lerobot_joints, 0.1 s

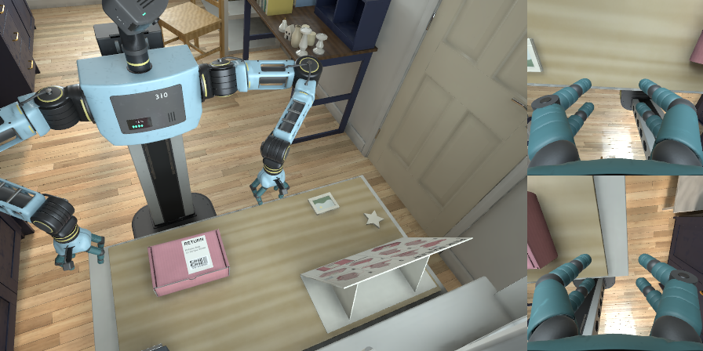R joints 86 76 -98 125 -98 80 -33, 382 -281 147, 1 0 -100, -12 -99 0, 59, tips 19 -38 131, 19 38 131, -19 38 131, -19 -38 131. L joints 109 81 -122 129 -96 77 -41, 361 296 150, 1 -2 -100, 2 -100 2, 60, tips 19 38 131, 19 -38 131, -19 -38 131, -19 38 131. Torso joints 683. Base. Camera 931 -46 1051, -56 31 -77, 40 91 8
{"right_j1.pos": 86.2, "right_j2.pos": 75.6, "right_j3.pos": -98.3, "right_j4.pos": 125.3, "right_j5.pos": -98.2, "right_j6.pos": 80.3, "right_j7.pos": -32.5, "right_grip.pos": 53, "right_thumb_x.pos": 18.9, "right_thumb_y.pos": -37.9, "right_thumb_z.pos": 131.5, "right_index_x.pos": 18.6, "right_index_y.pos": 37.6, "right_index_z.pos": 131.1, "right_middle_x.pos": -18.6, "right_middle_y.pos": 37.8, "right_middle_z.pos": 131.1, "right_ring_x.pos": -18.6, "right_ring_y.pos": -37.6, "right_ring_z.pos": 130.9, "left_j1.pos": 109.2, "left_j2.pos": 80.5, "left_j3.pos": -122.5, "left_j4.pos": 129.1, "left_j5.pos": -95.9, "left_j6.pos": 76.5, "left_j7.pos": -40.6, "left_grip.pos": 53, "left_thumb_x.pos": 18.7, "left_thumb_y.pos": 37.8, "left_thumb_z.pos": 130.7, "left_index_x.pos": 18.6, "left_index_y.pos": -38.1, "left_index_z.pos": 130.7, "left_middle_x.pos": -18.6, "left_middle_y.pos": -38.2, "left_middle_z.pos": 130.6, "left_ring_x.pos": -18.6, "left_ring_y.pos": 38.1, "left_ring_z.pos": 131.3, "t1.pos": 682.7, "forward.pos": 0.0, "left.pos": 0.0, "turn_left.pos": 0.0}

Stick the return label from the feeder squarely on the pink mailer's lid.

{"right_j1.pos": 86.2, "right_j2.pos": 81.0, "right_j3.pos": -98.2, "right_j4.pos": 128.4, "right_j5.pos": -98.2, "right_j6.pos": 80.9, "right_j7.pos": -41.9, "right_grip.pos": 53, "right_thumb_x.pos": 18.9, "right_thumb_y.pos": -38.1, "right_thumb_z.pos": 131.5, "right_index_x.pos": 18.6, "right_index_y.pos": 37.9, "right_index_z.pos": 131.1, "right_middle_x.pos": -18.6, "right_middle_y.pos": 37.6, "right_middle_z.pos": 131.0, "right_ring_x.pos": -18.6, "right_ring_y.pos": -37.9, "right_ring_z.pos": 130.9, "left_j1.pos": 109.1, "left_j2.pos": 80.3, "left_j3.pos": -122.5, "left_j4.pos": 128.4, "left_j5.pos": -96.0, "left_j6.pos": 77.3, "left_j7.pos": -42.1, "left_grip.pos": 54, "left_thumb_x.pos": 18.7, "left_thumb_y.pos": 38.0, "left_thumb_z.pos": 130.8, "left_index_x.pos": 18.6, "left_index_y.pos": -38.4, "left_index_z.pos": 130.8, "left_middle_x.pos": -18.6, "left_middle_y.pos": -38.4, "left_middle_z.pos": 130.6, "left_ring_x.pos": -18.6, "left_ring_y.pos": 38.3, "left_ring_z.pos": 130.9, "t1.pos": 682.7, "forward.pos": 0.0, "left.pos": 0.1, "turn_left.pos": 0.0}
